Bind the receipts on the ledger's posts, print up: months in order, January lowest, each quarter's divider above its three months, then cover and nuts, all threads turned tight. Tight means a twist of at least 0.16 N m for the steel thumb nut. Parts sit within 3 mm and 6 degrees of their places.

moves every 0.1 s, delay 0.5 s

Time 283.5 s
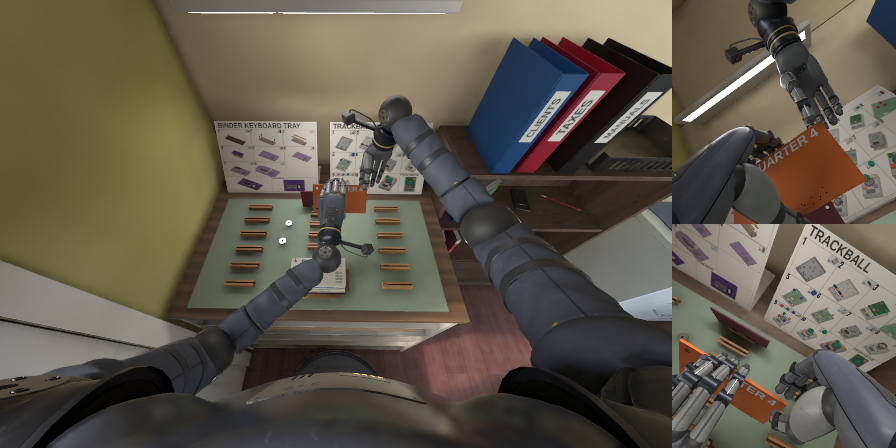C553 R524617376483587454502547588020t515529624i521564626m504565625r487565622l472567609e574584311 L505629371511556582499583444087t515505624i521403626m504404625r488404621l473407608e437626264 E500554

R527518482517499495500 L489509478482499502500e491499498
R528518482517499495500 L490508478482499502500e493499500
R526517483516499496500 L491507478483499502500e496499499
R520513487512499497500 L490508478483499502500e498500499
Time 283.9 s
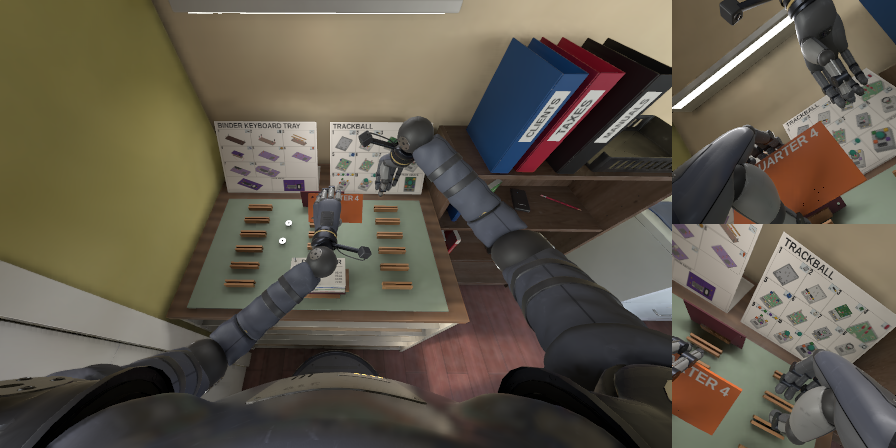C553 R536621372489597478504523597020t515529624i521564626m504565625r487565622l472567609e590593300 L501632363509571570498570429087t515505624i521403626m504404625r488404621l473407608e434627260 E500554

R512508492508500498500 L489509478483499502500e499500499
R505504497 L489509479482498502500
L489511478483498502500
R500501500500500500500 L490515475485499502500
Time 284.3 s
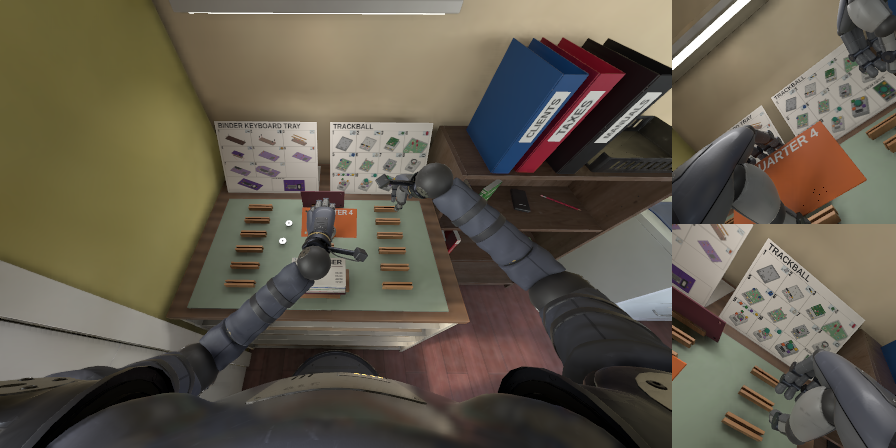C553 R549629365497600504503496600020t515529624i521564626m504565625r487565622l472567609e605599282 L496636352506587549497549413087t515505624i521403626m504404625r488404621l473407608e431627258 E500554

L492518473488499502500
L496516478493500501500
R500499500 L499513486497500500500
L500507494
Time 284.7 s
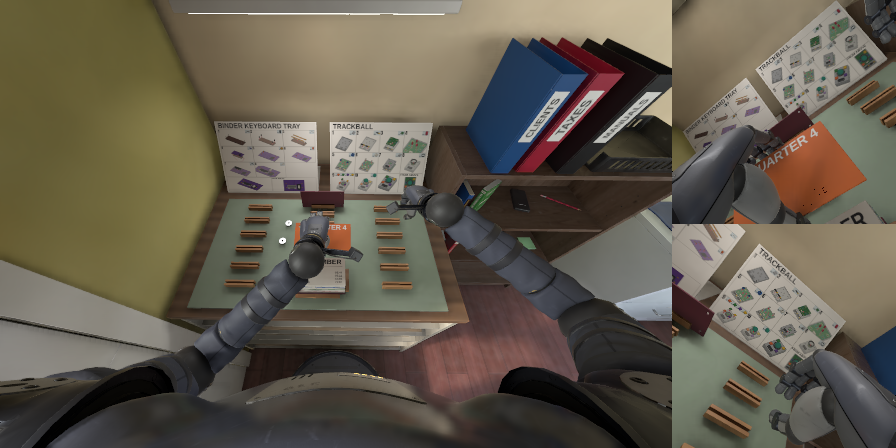C553 R555633361500598517502483598020t515529624i521564626m504565625r487565622l472567609e611600272 L491641341503597524498525403087t515505625i521403626m504404625r488404621l473407608e430627257 E500554

hold
hold
hold
hold
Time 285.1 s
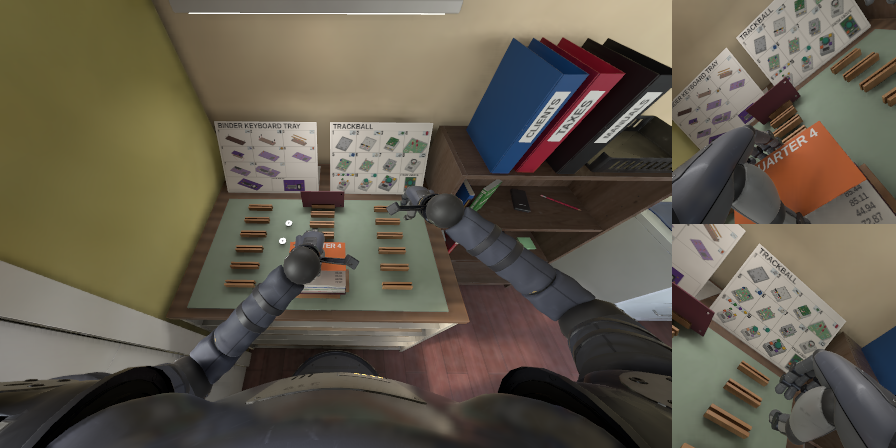C553 R555633361500598518502482598020t515529624i521564626m504565625r487565622l472567609e611600272 L488648330500600507498507400087t515505625i521403626m504404625r488404621l473407608e429628252 E500554

hold
hold
R499500499
hold
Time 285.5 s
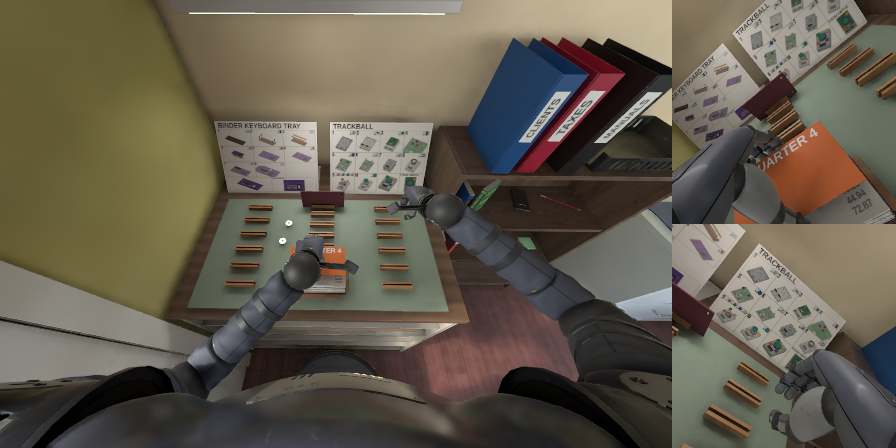C553 R555633361500598517502483598020t515529624i521564626m504565625r487565622l472567609e611600271 L488650328500600506499506400087t515505625i521403626m504404625r488404621l473407608e428628250 E500554

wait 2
L499500491497501498500
L499499483494502495500e492499494
L499501485495502496500
L499503493497501498500
L500505498
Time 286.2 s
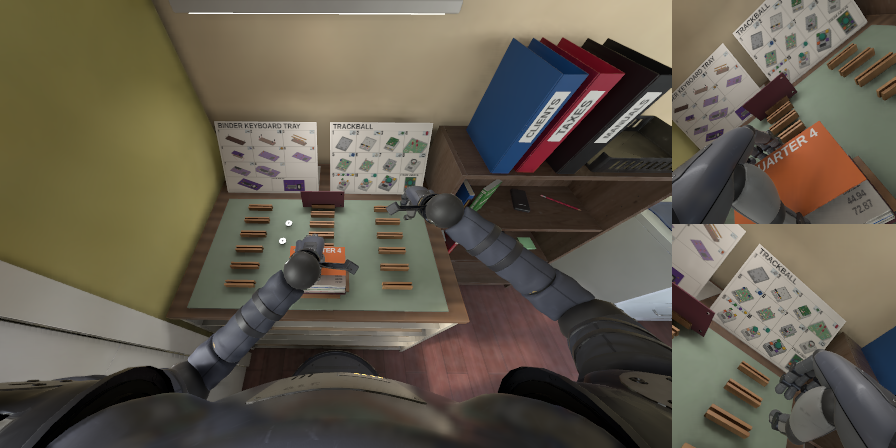C553 R555633361500598518502482598020t515529624i521564626m504565625r487565622l472567609e611600272 L488650328500600506499506400087t515505625i521403626m504404625r488404621l473407608e428628251 E500554

L500507500
L500508500
L500508500
hold
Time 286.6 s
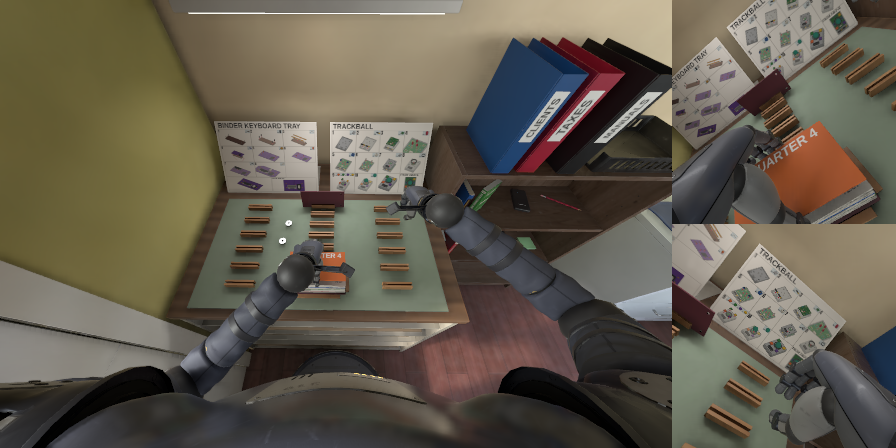C553 R555633361500598517502483598020t515529624i521564626m504565625r487565622l472567609e611600272 L488650323505600501497501400087t515505625i521403626m504404625r488404621l473407608e426628248 E500554

hold
hold
Rt500492500i500508500m500508500r500508500l500508500 L500502500
Rt500483500i500517500m500515500r501511500l500515500 L500504500
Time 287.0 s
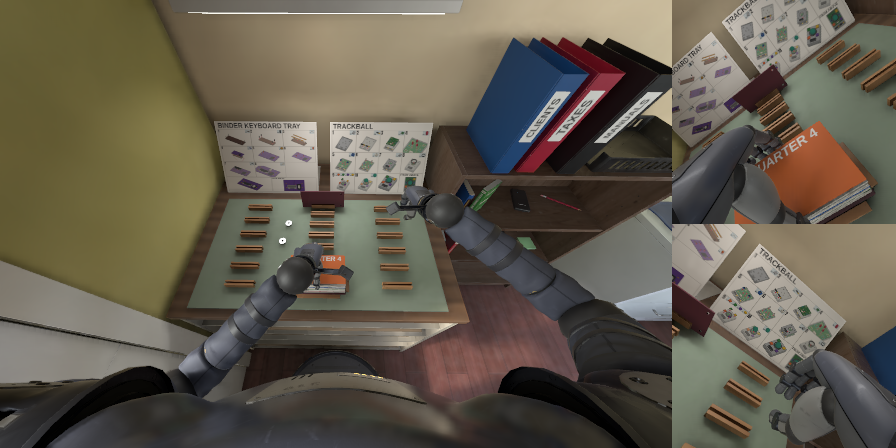C553 R555633361500598517502483598020t515529624i521564626m504565625r487565622l472567609e611600271 L488652322506600499496499400087t515505625i521403626m504404625r488404621l473407608e425628247 E500554

Rt500476500i500524500m500518500r501518501l500520500 L500506500500499500500
Rt500474500i500526500m500521501r500522501l500521497 L500507499
Rt501477500i500523500m500527500r500526501l501519494 L500505499
Rt501477495i500524494m500528496r500526495l500521490
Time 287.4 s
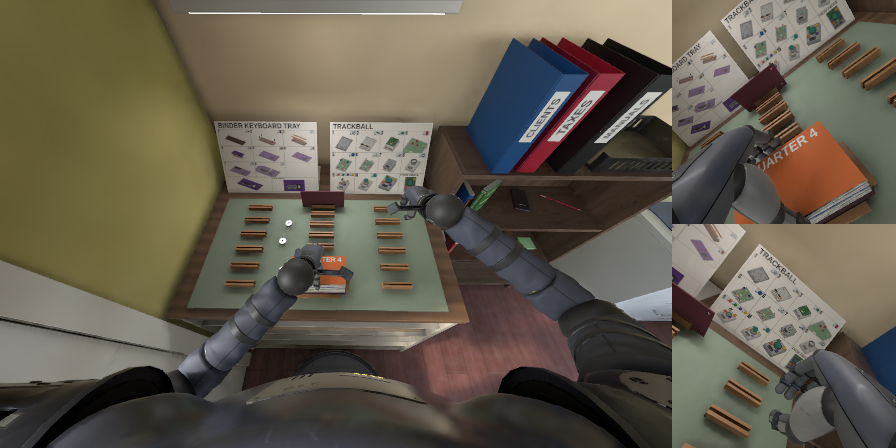C553 R555633361500598517502483598020t515529624i521564626m504565625r487565622l472567609e611600272 L488654323506600499496500400087t515505625i521403626m504404625r488404621l473407608e425628247 E500554

Rt500482494r500520495l500515492
Rm500510496r500512496l499510494
Rl500504497
Rr500502499
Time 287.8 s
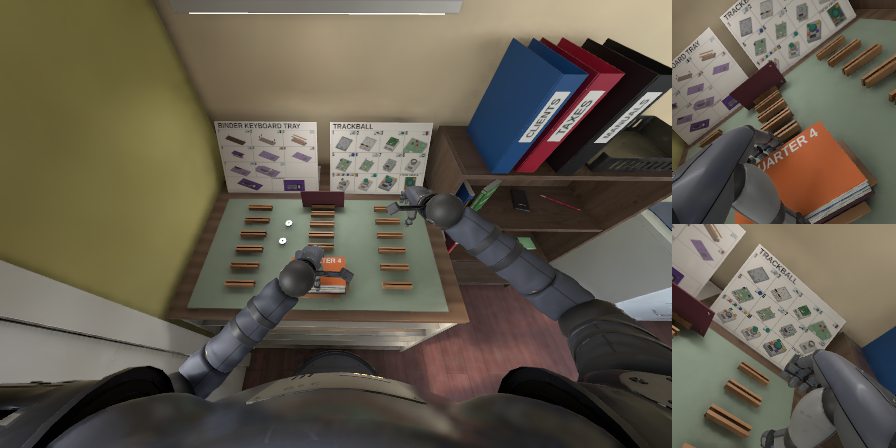C553 R555633361500598518502482598074t515502625i521593626m504588626r488589623l472591608e611600272 L488656323506600500497500400088t515505624i521403626m504403625r488404621l473407608e426628246 E500554

hold
Rt500500499 Lt499497500
L500502500t500498500i500501500r500501500
Lt500501500i500499500m500499500r500499500
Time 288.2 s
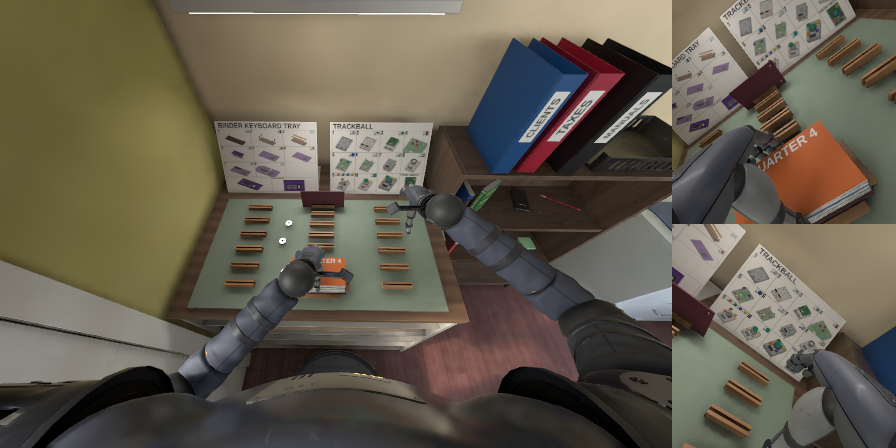C553 R555633361500598517502483598096t515481619i521613620m504613622r488613618l472610599e611600272 L488656323506600500497500400088t515505624i521403626m504403625r488404621l473407608e425628246 E500554

L500498500t500502500i500498500m500498500r500498500l500498499
L500491500t500503500i500497500m500497500r500497500l500497499
L500478501t500503500i500496500m500496500r500496500l500496499
L499466502t500509497i500490497m500488498r500488498l500488494
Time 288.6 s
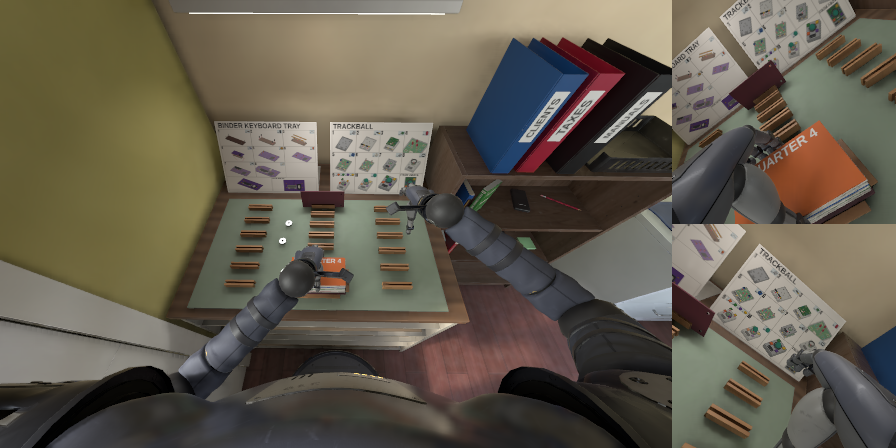C553 R555633361500598517502483598096t515481619i521613620m504613621r488614618l472610598e611600272 L488656323506600500497500400088t515506624i521403626m504403625r488404621l473407608e425628246 E500554

L497468513t500511495i500489495m500487496r500485496l500488493
L494479529
L491491541i500495497r500495498e501493533
L490498546t502501499l499496497
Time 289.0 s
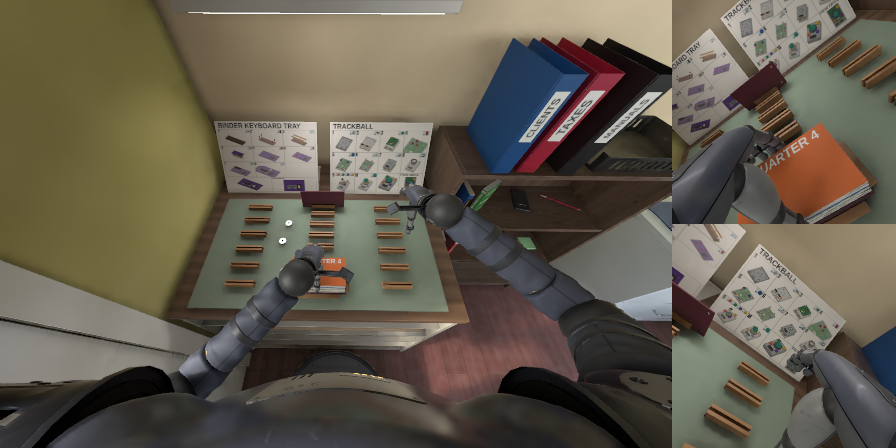C553 R555633361500598517502483598096t515481619i521613620m504613621r488614618l472610598e611600272 L488654322505600499497500400094t515509624i521400626m504401625r487401621l472404607e426628246 E500554

L490500545t502501500
L491500541t502500500l499496497
L493500532
L495500522t498499500
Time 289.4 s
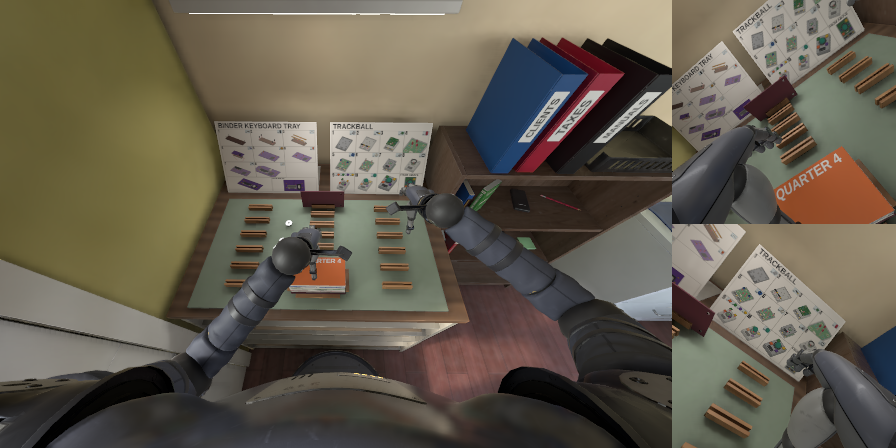C553 R555633361500598518502482598096t515481619i521613620m504613621r488614618l472610598e611600272 L486642331506600499497500400096t515519619i521389621m504388621r487387618l473393601e428628255 E500554

L497500512l499497498
hold
hold
hold
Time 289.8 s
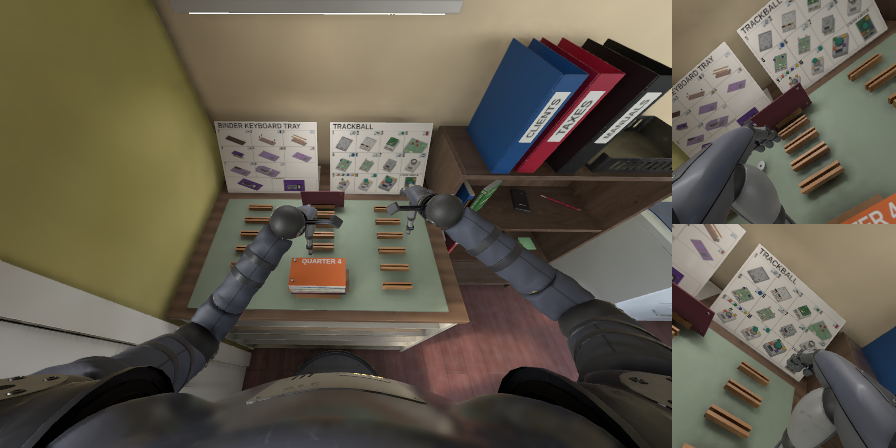C553 R555633361500598517502483598096t515481619i521613620m504613621r488614618l472610598e611600271 L482642350506600499497499400096t517520619i521387620m504387621r487386618l472392600e429624268 E500554

hold
L499500506t500495503i500505503m500504503r500504503l501509506
L497501515t500488505i500511505m500511504r500511504l501515509
L494501527t500487505i500512505m500511504r500512503e500491519
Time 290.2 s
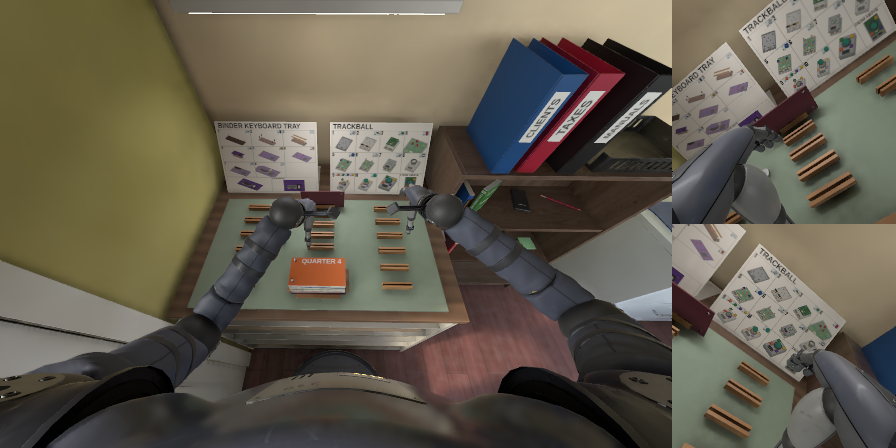C553 R555633361500598517502483598096t515481619i521613620m504613621r488614618l472610598e611600271 L481642355506600499497499400096t515519619i521387620m504387621r487386618l472389598e430623272 E500554

L492500538500500501500t500487503i500511503m500511502r500511502e493483530
L490500545t500492501i500509501m500512501r500512500l500508503e495480534
L489501547t500491500i500511500m500512500r500513500l500508503e503481531
L491501546501499500500t500491499i500510499m500511499r500512500l500508502e503478531
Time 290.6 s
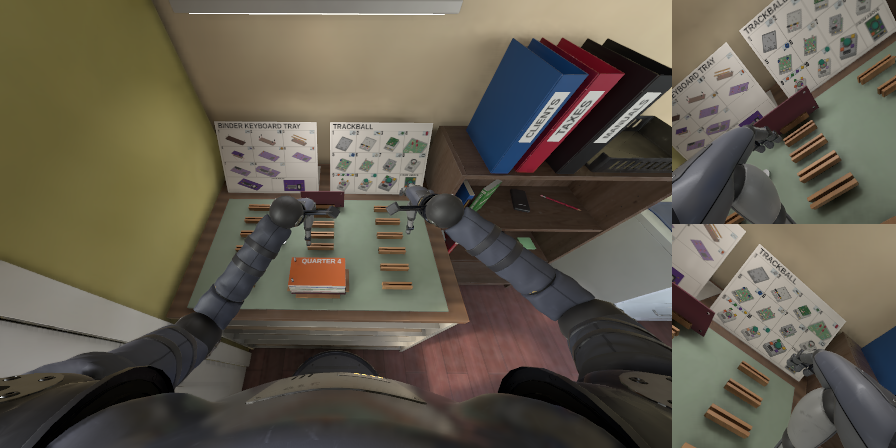C553 R555633361500598518502482598096t515481619i521613620m504613621r488614618l472610598e611600272 L481643356506600499497500400096t515517621i521390622m504389623r487388619l472393601e430622272 E500554

L491500546t500491499i500510499m500511499r500513500l500513501e502473532
L490500545501499501500t500490500i500511500m500512500r500512500l500513500e507474530
L491501541t500489500i500513500m500512500r500512500l500512500
L493501531t500489500i500512500m500512500r500512500l500512500
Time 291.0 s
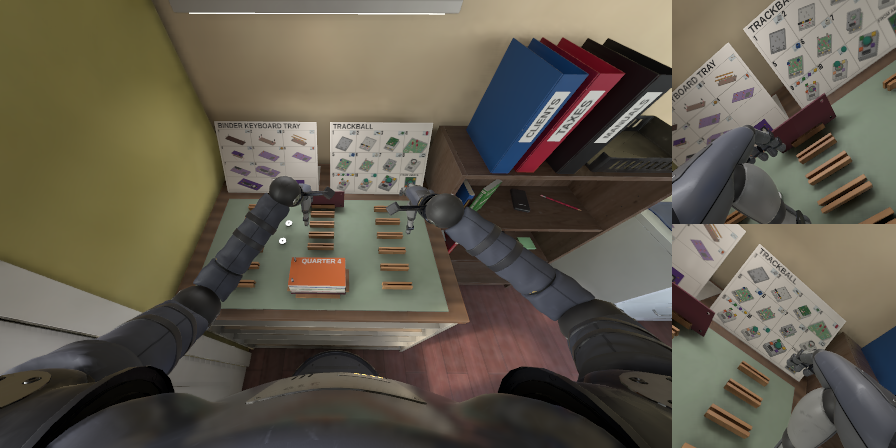C553 R555633361500598517502483598096t515481619i521613620m504613621r488614618l472610598e611600271 L477643373504600499497499400082t515502625i521405626m504405626r487405621l473407608e429616284 E500554

L496500519t500490500i500512500m500512500r500512500l500505500
L499500508t500490500i500510500m500510500r500505500l500505500
Lt500490500i500505500m500505500r500505500l500503500
Lt500500499i500501500m500501500
